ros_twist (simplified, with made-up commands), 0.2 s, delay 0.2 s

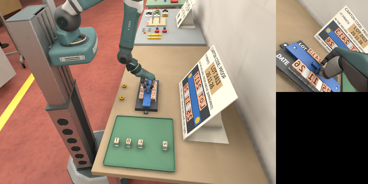R 409 -77 53, 0 -4 -100, 98 -21 0, 1, tips 15 35 124, 16 57 125, 7 45 63. Base. Camera 296 -849 671, 5 77 -63, 99 -11 -5

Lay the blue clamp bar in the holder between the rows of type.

twist: {linear: {x: 0.002, y: 0.003, z: -0.007}, angular: {x: 0.00, y: 0.00, z: 0.00}}
gripper: {position: 0.000}
thumb: {thumb_x: 0.000, thumb_y: 0.000, thumb_z: 0.000}
index: {index_x: 0.000, index_y: 0.000, index_z: 0.000}
middle: {middle_x: 0.000, middle_y: 0.000, middle_z: 0.000}
cmd_vel: {linear: {x: 0.000, y: 0.000}, angular: {z: 0.00}}
